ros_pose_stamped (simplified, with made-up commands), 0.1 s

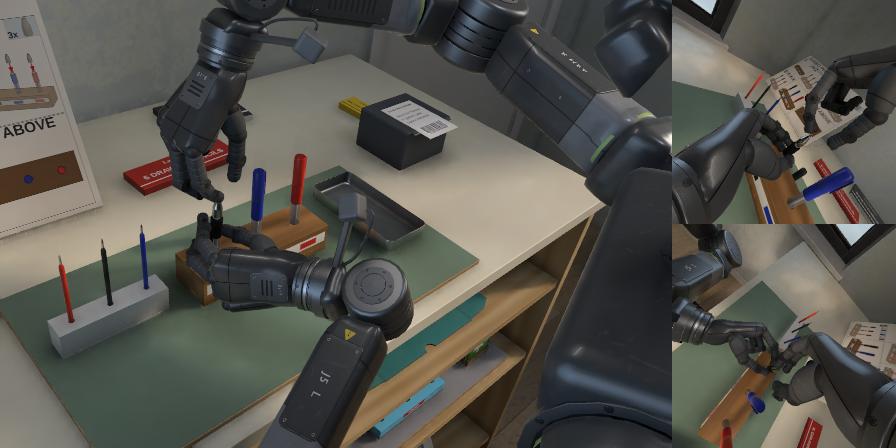R 523 -53 960, -5 -29 -96, 17 94 -30, 18, tips 15 30 124, 24 63 126, 7 63 125, -10 40 66, -22 39 59. L 520 -41 891, 85 -49 -21, -50 -87 0, 9, tips 14 -34 124, 23 -58 125, 6 -58 125, -10 -43 56, -22 -42 51. Base. Camera 136 432 1376, 35 -72 -60, -85 -51 12
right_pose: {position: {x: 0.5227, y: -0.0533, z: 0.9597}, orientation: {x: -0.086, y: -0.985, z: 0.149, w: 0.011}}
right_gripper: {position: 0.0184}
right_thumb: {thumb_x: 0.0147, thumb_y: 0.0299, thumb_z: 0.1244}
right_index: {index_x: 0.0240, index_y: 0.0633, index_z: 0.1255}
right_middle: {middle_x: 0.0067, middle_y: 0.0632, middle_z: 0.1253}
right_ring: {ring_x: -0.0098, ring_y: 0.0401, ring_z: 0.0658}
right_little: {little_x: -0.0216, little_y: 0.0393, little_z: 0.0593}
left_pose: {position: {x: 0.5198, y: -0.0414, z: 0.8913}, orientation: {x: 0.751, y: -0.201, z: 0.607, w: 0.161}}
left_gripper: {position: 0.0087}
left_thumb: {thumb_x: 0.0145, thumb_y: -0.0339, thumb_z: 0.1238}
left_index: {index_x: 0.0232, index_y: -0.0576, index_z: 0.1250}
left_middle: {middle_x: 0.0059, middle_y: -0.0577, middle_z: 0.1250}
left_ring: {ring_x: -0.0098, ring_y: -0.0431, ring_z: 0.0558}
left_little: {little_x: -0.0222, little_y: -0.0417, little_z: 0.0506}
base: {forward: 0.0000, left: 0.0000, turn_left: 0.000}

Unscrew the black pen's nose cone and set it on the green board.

right_pose: {position: {x: 0.5205, y: -0.0509, z: 0.9597}, orientation: {x: -0.320, y: -0.943, z: 0.092, w: 0.026}}
right_gripper: {position: 0.0183}
right_middle: {middle_x: 0.0067, middle_y: 0.0630, middle_z: 0.1252}
right_ring: {ring_x: -0.0098, ring_y: 0.0401, ring_z: 0.0659}
right_little: {little_x: -0.0213, little_y: 0.0394, little_z: 0.0593}
left_pose: {position: {x: 0.5199, y: -0.0412, z: 0.8912}, orientation: {x: 0.751, y: -0.201, z: 0.608, w: 0.161}}
left_gripper: {position: 0.0000}
left_thumb: {thumb_x: 0.0160, thumb_y: -0.0519, thumb_z: 0.1172}
left_index: {index_x: 0.0214, index_y: -0.0473, index_z: 0.1218}
left_middle: {middle_x: 0.0056, middle_y: -0.0510, middle_z: 0.1222}
left_ring: {ring_x: -0.0099, ring_y: -0.0433, ring_z: 0.0557}
left_little: {little_x: -0.0219, little_y: -0.0417, little_z: 0.0505}
base: {forward: 0.0000, left: -0.0001, turn_left: 0.000}
